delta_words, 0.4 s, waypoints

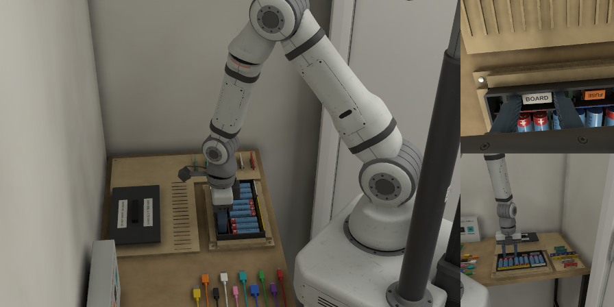R -19 1081 1283, 0 100 0, -10 0 100, 40. Base. Camera 1102, 0 56 83, 100 0 0

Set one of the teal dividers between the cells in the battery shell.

R up 3 close 1 B500500500
